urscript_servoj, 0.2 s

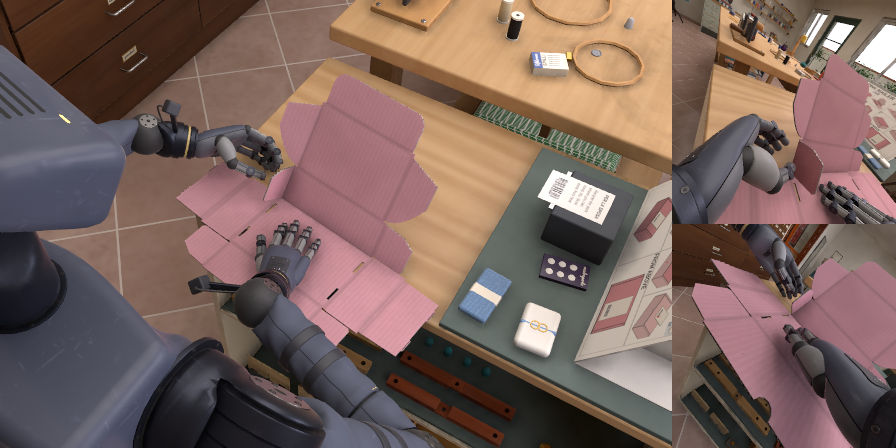R joints 29 23 -73 110 -9 -68 62, 449 21 766, 22 7 -97, 92 32 23, 30, tips 56 104 74, 27 143 97, 8 154 101, -18 145 98, -40 121 88. L joints 37 44 -54 75 136 -31 -12, 598 145 849, -8 -92 -37, -100 8 0, 28, tips 15 -30 122, 21 -74 124, 4 -73 124, -13 -73 122, -28 -76 109. Torso joints 687. Base. Camera -100 -395 1800, 54 30 -78, 52 -86 3
servoj([0.5050, 0.4078, -1.2768, 1.9237, -0.1504, -1.1937, 1.0843]) # right
rq_move(176) # right
set_thumb([0.056, 0.104, 0.074]) # right
set_index([0.027, 0.143, 0.097]) # right
set_middle([0.008, 0.154, 0.101]) # right
set_ring([-0.018, 0.145, 0.098]) # right
set_little([-0.040, 0.121, 0.088]) # right
servoj([0.6431, 0.7618, -0.9412, 1.3026, 2.3798, -0.5495, -0.2174]) # left
rq_move(181) # left
set_thumb([0.015, -0.030, 0.122]) # left
set_index([0.021, -0.074, 0.124]) # left
set_middle([0.004, -0.073, 0.124]) # left
set_ring([-0.013, -0.073, 0.122]) # left
set_little([-0.028, -0.076, 0.109]) # left
set_torso([0.687])
set_base([0.000, 0.000, 0.0000])

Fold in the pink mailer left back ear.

servoj([0.5088, 0.4058, -1.2751, 1.9161, -0.1251, -1.2009, 1.0773]) # right
rq_move(186) # right
set_thumb([0.056, 0.104, 0.075]) # right
set_index([0.027, 0.143, 0.096]) # right
set_middle([0.004, 0.148, 0.107]) # right
set_little([-0.040, 0.123, 0.085]) # right
servoj([0.6421, 0.7618, -0.9348, 1.2914, 2.3820, -0.5622, -0.2231]) # left
rq_move(116) # left
set_thumb([0.015, -0.014, 0.124]) # left
set_index([0.021, -0.082, 0.125]) # left
set_middle([0.004, -0.082, 0.125]) # left
set_ring([-0.013, -0.082, 0.121]) # left
set_little([-0.027, -0.083, 0.109]) # left
set_base([0.000, 0.000, -0.0004])
